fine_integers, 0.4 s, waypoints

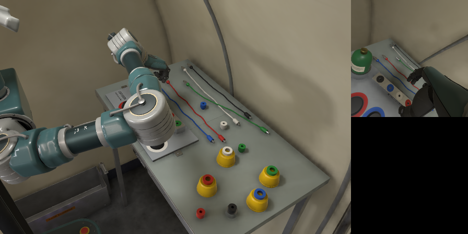R 517 78 151, 1 1 -100, 97 23 1, 62, tips 15 8 125, 24 85 125, 7 86 126, -10 41 65, -22 40 58. Base. Camera 202 -756 794, 32 67 -67, 90 -43 0
51707,7801,15064,19419,24644,154,6239,1465,810,12457,2366,8528,12548,660,8571,12565,-997,4148,6493,-2171,3960,5790,0,0,0

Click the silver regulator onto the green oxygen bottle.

52819,-7545,12804,20987,23247,158,6203,1465,844,12458,2362,8473,12570,664,8555,12565,-997,4046,6531,-2131,3856,5965,-11,-12,1
